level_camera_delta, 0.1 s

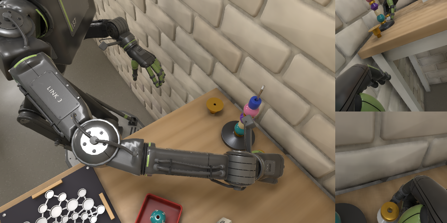R 268 634 273, 5 87 49, 99 1 -14, 21, tips 15 21 124, 15 71 125, 6 44 70, -10 40 62, -21 39 56. L -79 690 618, 13 95 -30, -82 27 50, 96, tips 15 12 123, 21 -106 124, 4 -106 125, -13 -107 122, -28 -104 102. Base. Camera 1553, 1 83 56, 100 -1 0

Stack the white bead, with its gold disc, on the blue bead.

R501477500500500500485t500506499i500493499m500500497r500500497l500500498 L500500500500500500500 B500500500
